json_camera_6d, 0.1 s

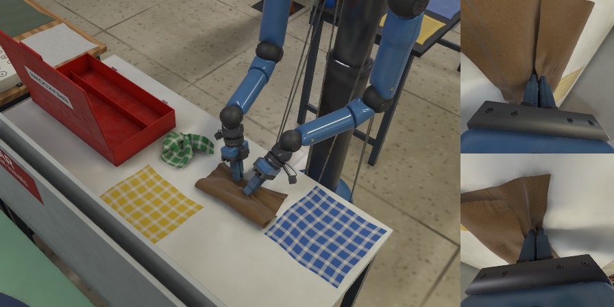R 27 79 1706, 11 91 41, 65 -38 66, 7. L 63 127 1647, -61 75 25, -48 -9 -88, 8. Base. Camera 1305, 3 -69 -72
{"right": {"position": [0.027, 0.079, 1.706], "rotation": [-0.752, -0.198, 0.629, 0.651, -0.376, 0.660], "gripper": 0.007}, "left": {"position": [0.063, 0.127, 1.647], "rotation": [0.632, 0.657, -0.411, -0.475, -0.091, -0.875], "gripper": 0.008}, "base": [0.000, 0.000, 0.000]}

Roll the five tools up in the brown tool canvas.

{"right": {"position": [0.029, 0.077, 1.709], "rotation": [-0.751, -0.199, 0.629, 0.651, -0.376, 0.659], "gripper": 0.006}, "left": {"position": [0.059, 0.131, 1.648], "rotation": [0.632, 0.656, -0.411, -0.475, -0.091, -0.875], "gripper": 0.005}, "base": [0.000, 0.000, 0.000]}
